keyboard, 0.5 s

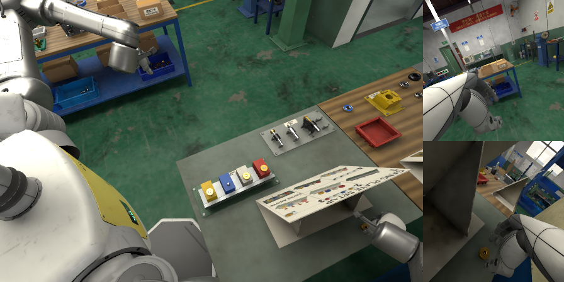R 509 840 146, 0 100 0, 87 0 50, 40, tips 14 23 134, 25 78 135, 7 79 135, -11 43 71. L -305 520 712, 14 93 35, 48 24 -84, 33, tips 15 -26 134, 26 -75 135, 7 -75 135, -11 -43 71. Base. Camera 880, -7 84 54, 100 9 0

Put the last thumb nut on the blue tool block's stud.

R> a2 f27 w2 x4 thumb 0 2 0 index 0 -3 0 middle 0 -2 -1
